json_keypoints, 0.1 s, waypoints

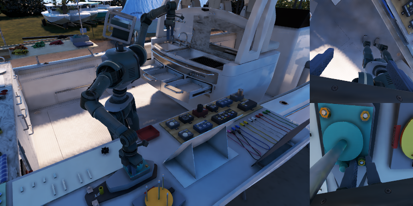R 374 -657 91, 0 0 -100, 93 -37 0, 18. L 312 276 536, 0 0 -100, 0 -100 0, 110. Base. Camera 689 -1257 865, -27 82 -51, 95 31 0
{"right": {"points": [374.0, -657.2, 211.2, 356.6, -650.3, 91.2, 392.1, -664.5, 91.3]}, "left": {"points": [311.9, 275.9, 655.6, 311.8, 210.9, 535.6, 311.9, 340.9, 535.6]}, "base": [0.0, 0.0, 0.000]}

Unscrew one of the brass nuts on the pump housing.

{"right": {"points": [373.9, -658.0, 210.8, 360.2, -654.4, 90.8, 388.5, -661.7, 90.9]}, "base": [-0.2, -0.1, 0.000]}
